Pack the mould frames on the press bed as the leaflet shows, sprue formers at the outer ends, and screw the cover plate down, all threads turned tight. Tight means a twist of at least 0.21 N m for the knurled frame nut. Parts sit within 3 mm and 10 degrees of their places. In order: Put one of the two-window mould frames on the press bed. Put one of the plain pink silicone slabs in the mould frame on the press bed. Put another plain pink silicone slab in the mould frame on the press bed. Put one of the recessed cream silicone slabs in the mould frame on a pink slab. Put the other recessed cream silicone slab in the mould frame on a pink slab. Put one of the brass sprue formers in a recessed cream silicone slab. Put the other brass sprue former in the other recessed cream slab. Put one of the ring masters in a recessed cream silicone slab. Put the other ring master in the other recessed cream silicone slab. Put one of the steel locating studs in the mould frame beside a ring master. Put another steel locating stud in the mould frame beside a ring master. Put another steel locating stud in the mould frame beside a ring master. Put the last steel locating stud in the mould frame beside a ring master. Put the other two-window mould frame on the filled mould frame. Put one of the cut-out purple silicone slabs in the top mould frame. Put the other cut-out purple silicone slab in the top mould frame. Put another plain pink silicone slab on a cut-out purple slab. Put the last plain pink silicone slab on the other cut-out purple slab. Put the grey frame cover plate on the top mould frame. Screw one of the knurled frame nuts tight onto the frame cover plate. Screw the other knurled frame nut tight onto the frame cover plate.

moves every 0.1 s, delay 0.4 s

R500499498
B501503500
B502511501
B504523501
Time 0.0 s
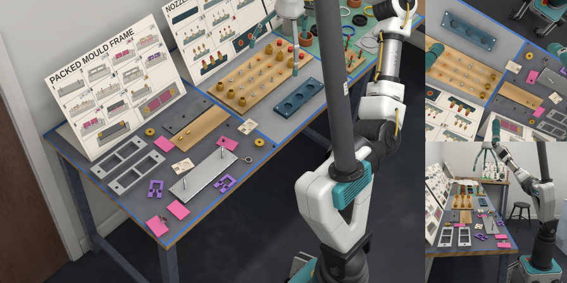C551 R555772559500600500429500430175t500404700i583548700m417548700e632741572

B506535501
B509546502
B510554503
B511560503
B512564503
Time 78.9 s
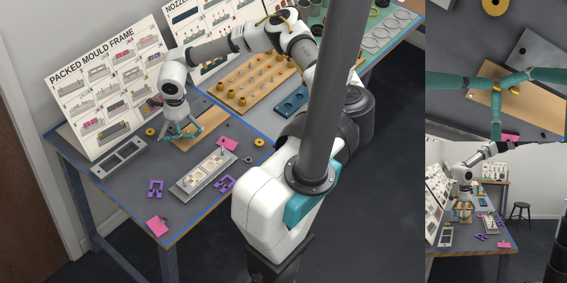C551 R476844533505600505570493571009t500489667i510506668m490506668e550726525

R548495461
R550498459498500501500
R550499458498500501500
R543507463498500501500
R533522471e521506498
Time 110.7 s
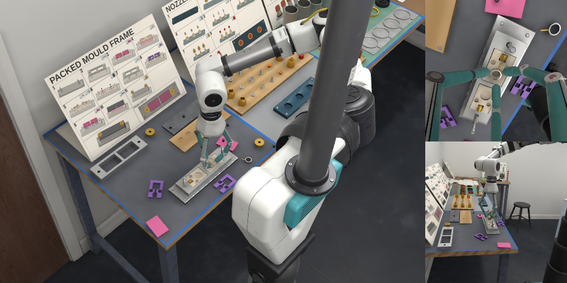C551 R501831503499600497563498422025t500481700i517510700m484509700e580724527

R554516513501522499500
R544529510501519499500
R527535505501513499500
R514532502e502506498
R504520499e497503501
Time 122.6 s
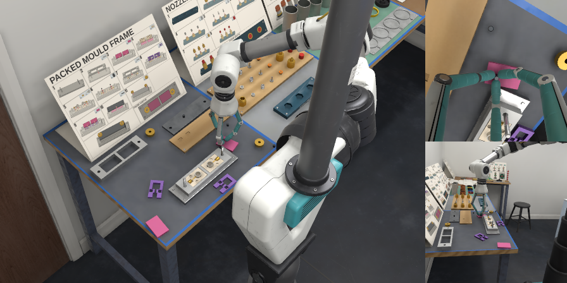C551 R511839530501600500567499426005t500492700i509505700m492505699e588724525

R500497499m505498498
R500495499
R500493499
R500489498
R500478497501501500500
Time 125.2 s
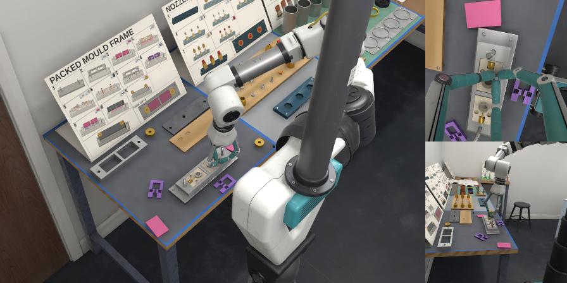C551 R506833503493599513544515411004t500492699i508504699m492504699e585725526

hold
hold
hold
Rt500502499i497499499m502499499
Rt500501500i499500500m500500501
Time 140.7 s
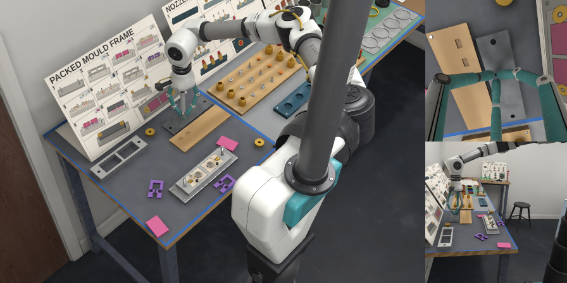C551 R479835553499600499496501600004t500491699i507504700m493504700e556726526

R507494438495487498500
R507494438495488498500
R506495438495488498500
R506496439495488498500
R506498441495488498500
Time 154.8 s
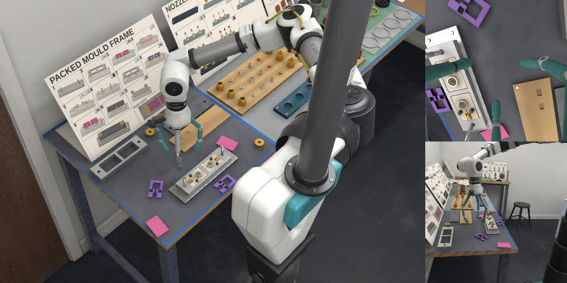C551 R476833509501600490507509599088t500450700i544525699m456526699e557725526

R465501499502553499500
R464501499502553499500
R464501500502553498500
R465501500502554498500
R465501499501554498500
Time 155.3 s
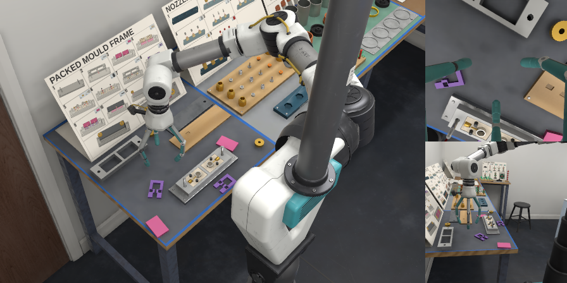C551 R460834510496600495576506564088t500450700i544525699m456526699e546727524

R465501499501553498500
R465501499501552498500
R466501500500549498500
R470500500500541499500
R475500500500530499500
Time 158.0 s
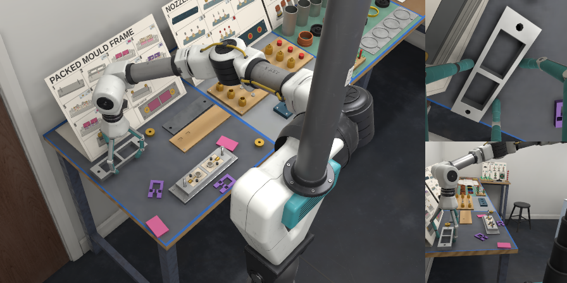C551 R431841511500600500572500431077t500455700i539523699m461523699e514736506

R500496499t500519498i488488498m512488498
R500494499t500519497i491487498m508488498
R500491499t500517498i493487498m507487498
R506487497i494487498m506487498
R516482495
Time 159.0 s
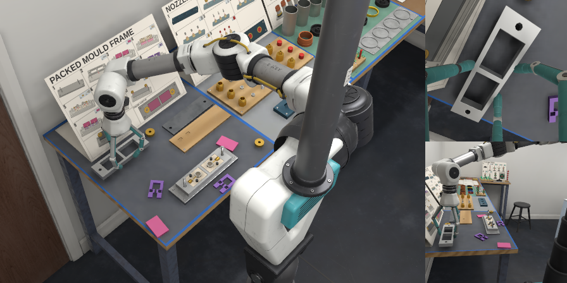C551 R434837510500600500572500431063t500456699i529520699m471520699e517733509

R556484486i497487498m503486498e547485520
R555484486e546485517
R555485485e546486514
R555484486
R556485486
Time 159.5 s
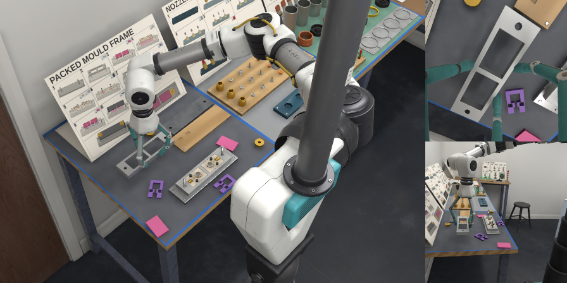C551 R456830506499600501572501431063t500456700i530519699m471519699e536727521

R555486486
R554487486
R547491488
R538497490
R525501493
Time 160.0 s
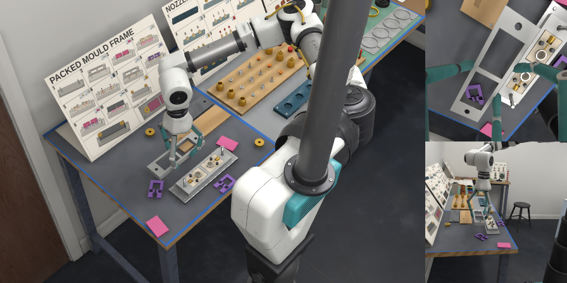C551 R480824500499600501572501431063t500455700i530519699m470519699e557721527

R513501495
hold
R501499498500500499500
hold
hold
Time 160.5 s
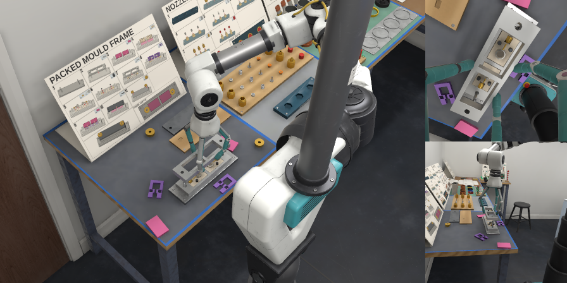C551 R497822496499600500572501431063t500455700i530519699m470519699e573719528

hold
R501499497501500501500
hold
R502500497501500501500
R501502497501500501500
R501504498
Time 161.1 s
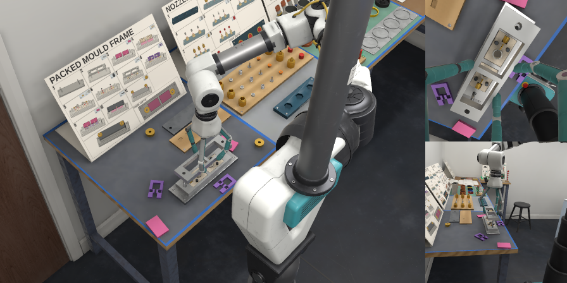C551 R498823496500600500572500431063t500455700i530519699m470519699e574719528

R500506498
R500506499
R500508499e499501500
R500508499
R500507499
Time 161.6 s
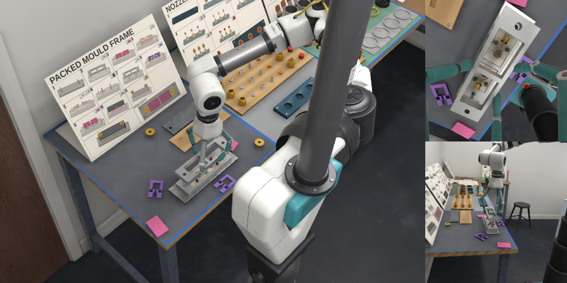C551 R498823496499600501572501431063t500455700i530519699m470519699e574719528

R500504499
hold
R499499499
R499499499
R499499498
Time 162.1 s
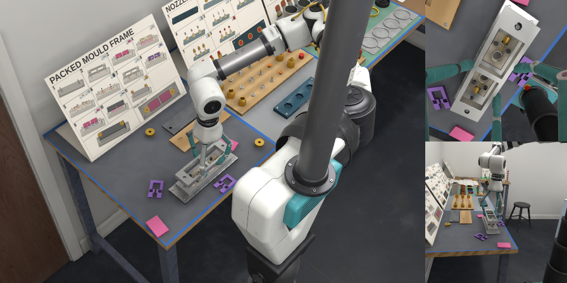C551 R498828496499600501572502431063t500455700i530519699m470519699e573720528

hold
R501499497
Rt500519497i498487499m503487499
R502499498
R501499500
hold
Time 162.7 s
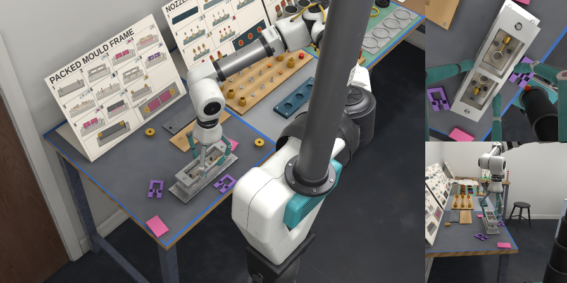C551 R498829495499600501572502431063t500455700i530519698m470519699e573721528

R500499500
R499500499
hold
hold
hold
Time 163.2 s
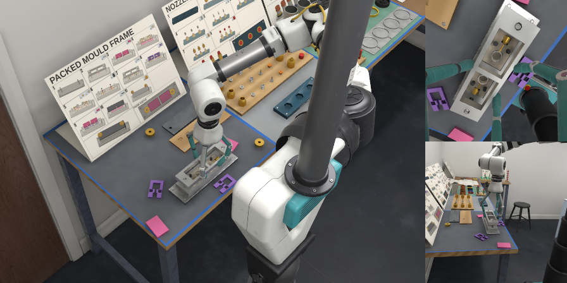C551 R498829495499600501572502431063t500455700i530519699m470518699e573721528

R500500498
R500502498
R500506499
R500508499
R500508498
R500506498
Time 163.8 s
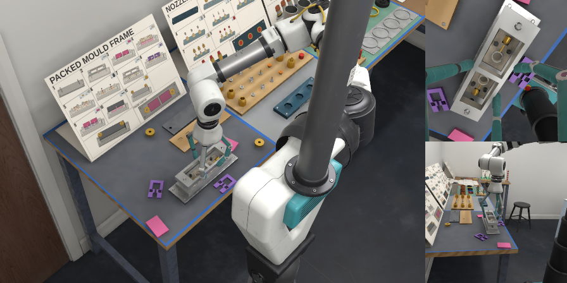C551 R498830495499600501572502431063t500455700i530519699m470518699e573721528

R500504499
R500503499
hold
hold
hold
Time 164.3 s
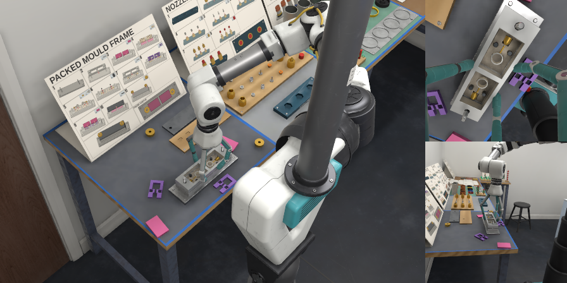C551 R498833495499600501572502431063t500455700i530519699m470518699e572723527

Rt500510499i499493499m502493499
Rt500501500i500500501m500500501
Rt500499500i501500500m499500500
Rt500499500i502501500m498501500
Rt500499500i503501500m497501500
Rt500498500i503501500m497501500
Rt500492500i512505500m488505500
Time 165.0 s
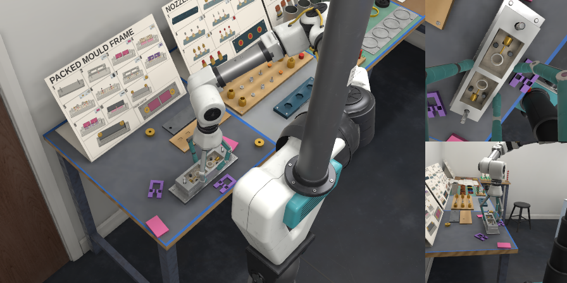C551 R498834495499600501572502431065t500454700i530519699m470519699e572724527

Rt500493500
Rt500497500
Rt500502500
Rt500504500
R500496499
R500493499
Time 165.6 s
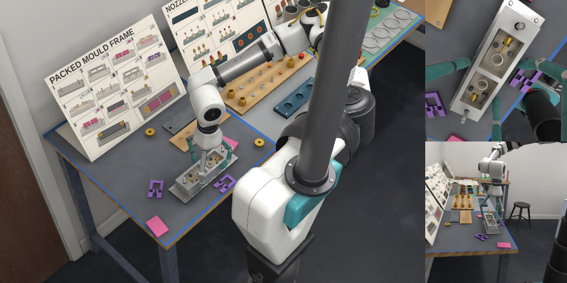C551 R498834495499600501572502431082t500447700i539523699m461523700e572724527

R500489499
R500490498
R500493498
hold
hold
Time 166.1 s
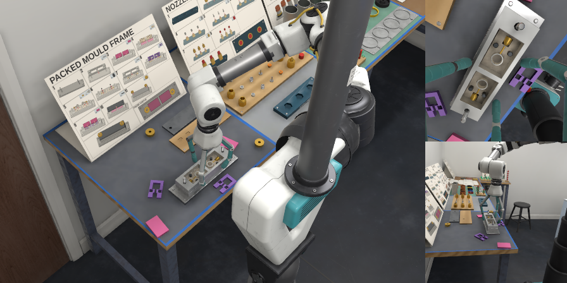C551 R498833496499600501572502431087t500449700i543525699m457525699e572723527

hold
R495487497500495500500t500505500i495497500m505497500
R488475496500488500500t500511500i490494500m510494500
R473470492500475500500t500512500i490494500m510494500
R458475488500463499500t500512500i491494500m509494500e461488501
R447484485500455499500t500505499m506497499e447492498
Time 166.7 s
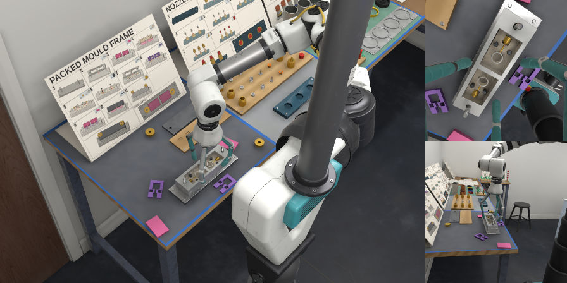C551 R498831495499600501572502431087t500449700i543525699m457525699e573722528

R441492484500451499500t500502500i499499500m501499500
R441501483499450499500t500502500i498499500m502499500
R443509484499451499500t500508499i492496499m507496499
R451523486500455500500t500502500i497499500m502499500
R461534488500460501500t500498500i501501500m498501500
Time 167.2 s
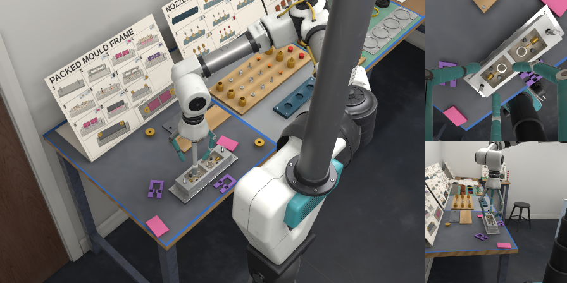C551 R486822492499600501593501464056t500466699i530517699m470517699e561718528

R476538492500473501500m496502501
R488534495
R496522498
hold
hold
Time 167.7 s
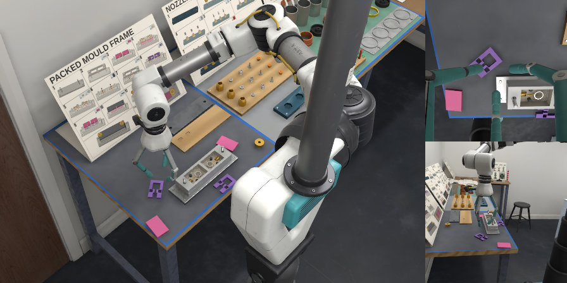C551 R463828486501600500595499532049t500468699i526516699m473516699e537722522

hold
R501504499
R500508499
R500511499501500500500
R500510499
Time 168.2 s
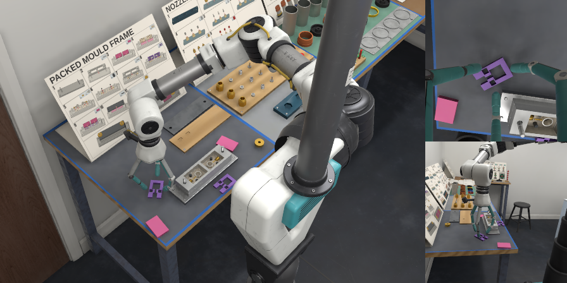C551 R459837486500600500590500543053t500467699i528517699m471517700e533728519

R500508499
R500506498
R500503498
hold
hold
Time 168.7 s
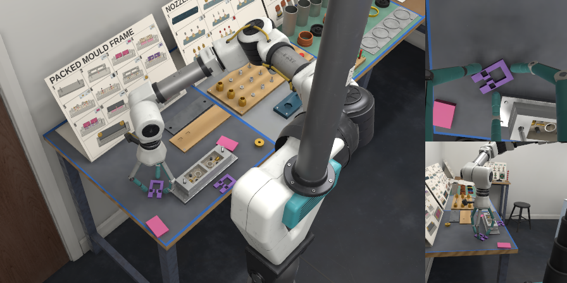C551 R459841486500600500590500543054t500467699i528517699m471517700e532730519

Rt500505500i496497500m504497500
Rt500510500i491494500m509494500
Rt500511500i490494500m510494500
Rt500501500i495497500m499500500
R500502499t500502499i496497499m505497499
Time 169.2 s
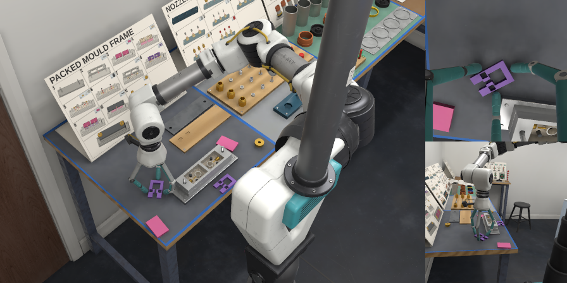C551 R460842486500600500590500543053t500467699i528517699m471517699e532730518

Rt500506498i492495497m510494497
R500501498i493496498
R500499499t500507498
R501497499
R501494499m508493498
R502484499501502500500t500506499m508492498e503489504
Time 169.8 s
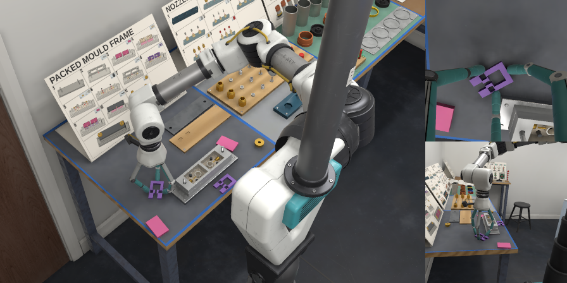C551 R460842486500600500590500543042t500473699i522513699m474515699e532730518

R504470499502505500500e505480507
R513458501504513500500
R527452504506522499500
R541454507508529497500
R552461510509533496500
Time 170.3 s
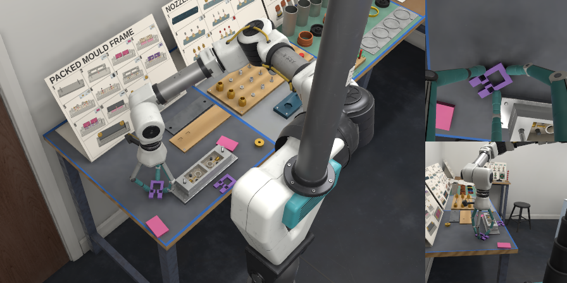C551 R460840486500600500590500543040t500474699i521512699m475515699e532729519

R556475511510534495500
R558493512510534494500
R548510510507528494500
R532524506504518495500e510511501
R515525502e502511499
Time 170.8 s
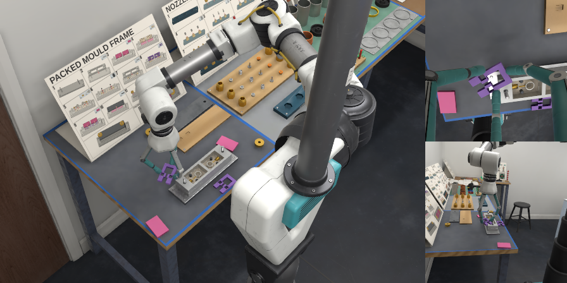C551 R472822489503600509599496512040t500474699i521512699m475514699e541717524

R505516500
R501506499
Ri496498499m508492498
hold
hold
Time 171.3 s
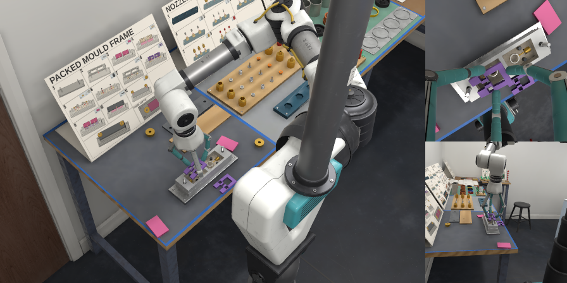C551 R491826493514598515596490476040t500474699i521512699m475514699e548718526

R499500498501500501500
R499500498501501501500
R499502498
R499503499
R499504499
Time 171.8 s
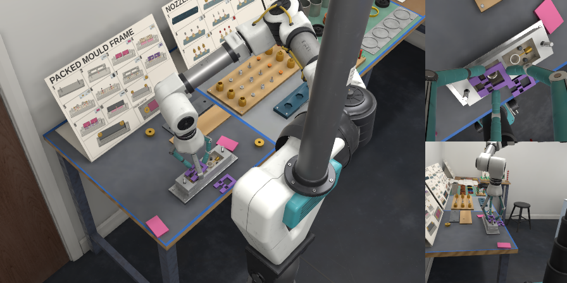C551 R491828493515598515596489475040t500473699i521512699m475514699e548719526

R499503498
R499502497
hold
hold
Ri497498500m507492498
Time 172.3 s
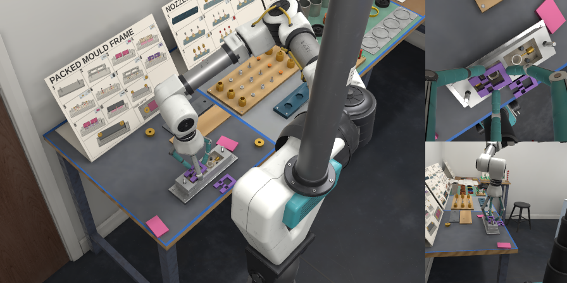C551 R491829493514598515596490474040t500473699i521512699m475514699e548720526

hold
hold
Rt500503499i498499499m504496499
Rt500501500i500500499m500500501
Rt500499500i501501500m499500500
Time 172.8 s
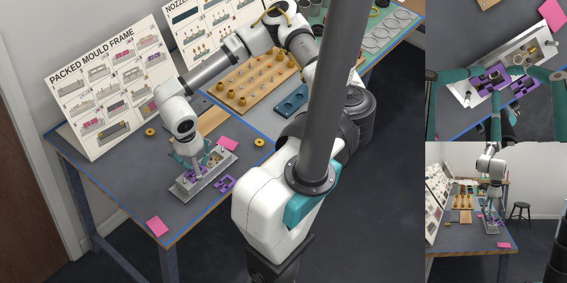C551 R491830493514598515596490475040t500473699i521513699m475514699e547720525

Rt500499500i501501500m498501500
Rt500498500i502501500m498501500
Rt500497500i503502500m497501500
Rt500496500i503502500m496502500
Rt500498500m495502500
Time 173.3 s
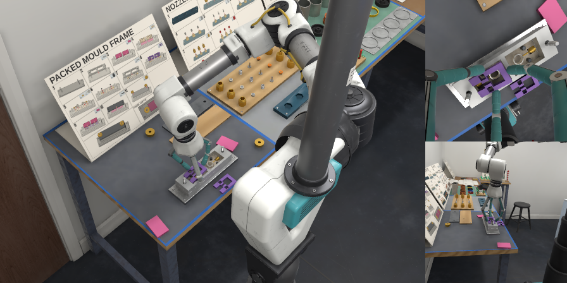C551 R491830493514598515596490475043t500472699i522513699m474515700e547720525

hold
Rm496501500
hold
R500497498
R500493498
R500489498m499500501
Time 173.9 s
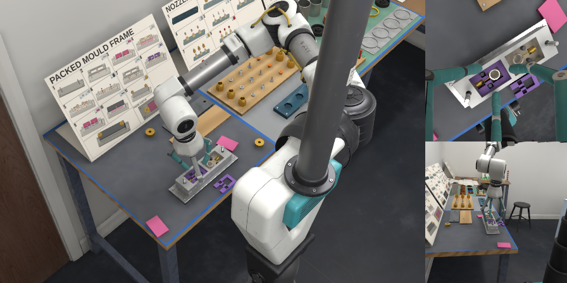C551 R491830493514598515596490475051t500468699i526515699m470517699e547720525

R500489499i502501500m502499500
Rt500499500i503501500m503499500
hold
hold
hold
R510499492497501498500
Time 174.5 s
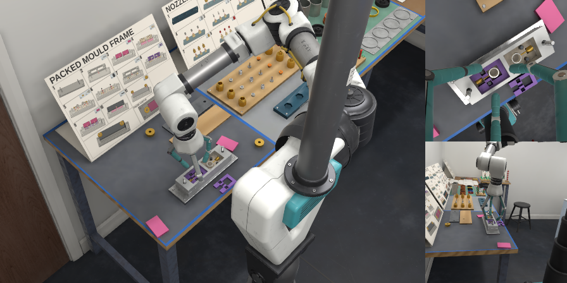C551 R491827493514598515596491475053t500468699i527516699m469517699e548719526

R521499485494501496500
R534500477490502493500
R541501472488502491500
R544508471486503490500
R541515473486503490500e522513501
R532521480490502493500
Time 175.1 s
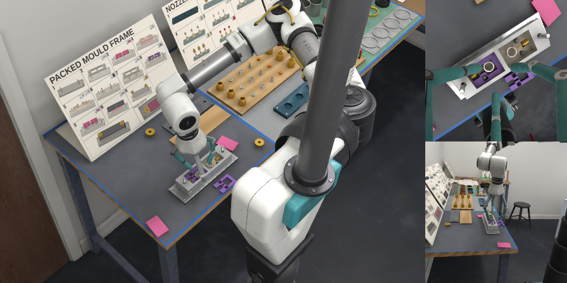C551 R495827490517598511596487474053t500467699i529516699m471517699e549719526

R521522488
R511515493
hold
R501501498
hold
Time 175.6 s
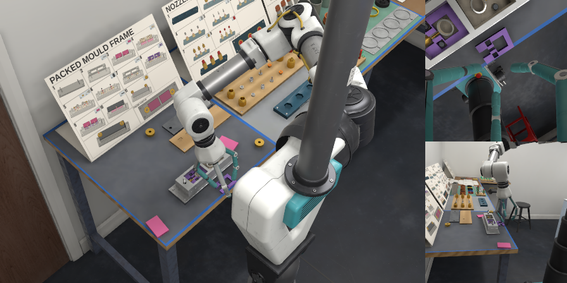C551 R512832478529595493592470475053t500467699i529516699m471517699e558724527

hold
R500503500500500499500
R500507501
R500510501
R500509500
R501507498
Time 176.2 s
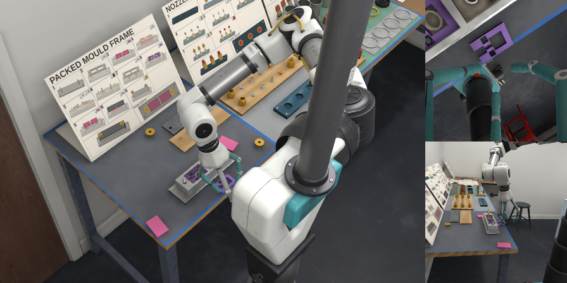C551 R514835477529595492592470475053t500467699i529516699m471517699e559726526

hold
R503502500
R505500501
R509499501
R511499501
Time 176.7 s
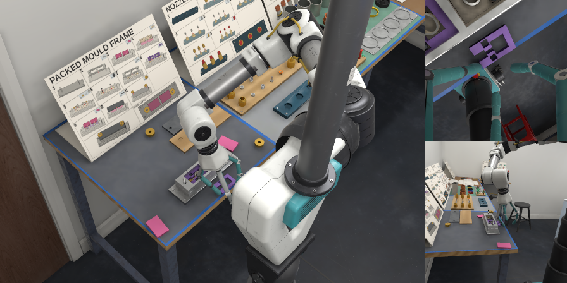C551 R515839478530595492592469475053t500467699i529516699m471517699e558728526

R512499502
R512499502
R512499503t500499501
R511499503
R508500502
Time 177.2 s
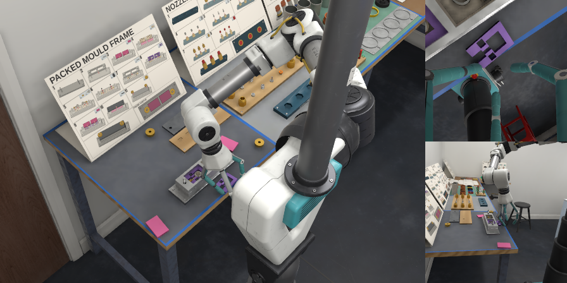C551 R517840479530595492592469475053t500467699i529516699m471517699e561728526

R504500500
R500498499t500499500
R498495498
R498489498
R499485498
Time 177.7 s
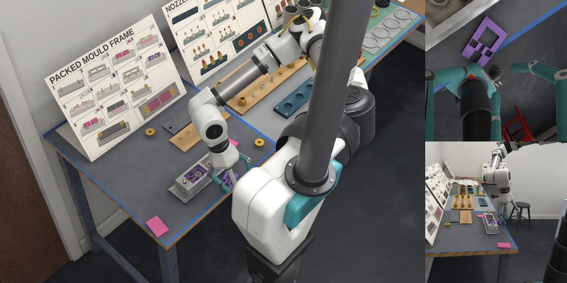C551 R522840480530595492592469475053t500467700i529516699m471517699e565727527

R499487499t500501499
hold
hold
hold
R498500506500493505500
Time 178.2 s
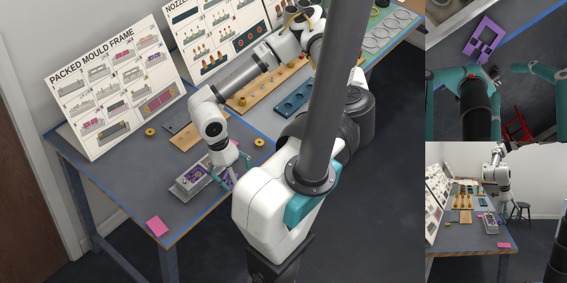C551 R521836480530595492592469475054t500466700i529516699m471517699e566726527

R495501514501485511500
R493502523502477518500e532486502
R491502527502473521500
R492502525501475520500
R493501521500480516500
R496501513500488509500
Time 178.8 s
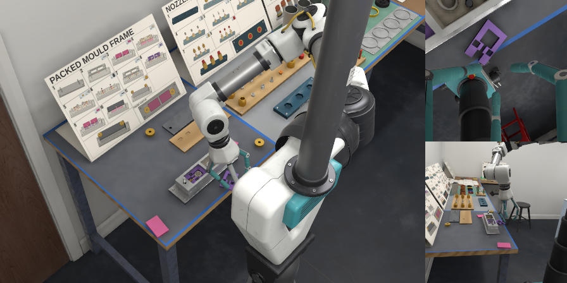C551 R520836482526596494595474482053t500467699i529516699m471517699e568724527

hold
hold
R499499499500500501500
hold
hold
